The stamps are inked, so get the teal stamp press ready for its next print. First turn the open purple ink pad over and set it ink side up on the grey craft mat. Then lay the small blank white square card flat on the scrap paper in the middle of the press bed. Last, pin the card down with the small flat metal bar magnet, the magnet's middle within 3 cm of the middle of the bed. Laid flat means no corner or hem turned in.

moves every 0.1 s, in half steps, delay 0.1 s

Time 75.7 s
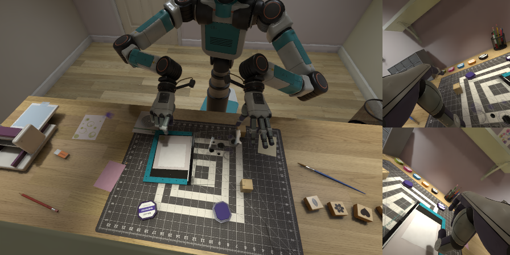C553 R477632341497592461488461409027t515516607i516580606m506536587r492532579l482532570e424610441 L544626334484591461482536591093t516515621i522387615m504351598r483358592l475447606e620628394

hold
hold
hold
L502498500
hold
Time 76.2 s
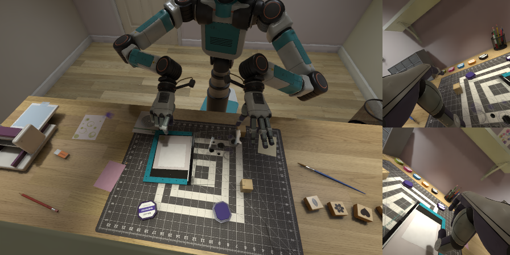C553 R477632341497592461488461409027t515516607i516580606m506536587r492532579l482532570e424610441 L544626334484591461482536591093t516515621i522387615m504351598r483358592l475447606e620628394

hold
hold
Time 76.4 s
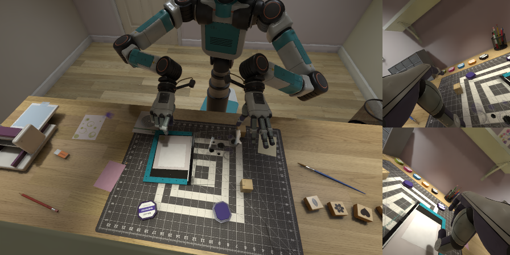C553 R477632341497592461488461409027t515516607i516580606m506536587r492532579l482532570e424610441 L544626334484591461482536591093t516515621i522387615m504351598r483358592l475447606e620628394

hold
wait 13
R500498502
done
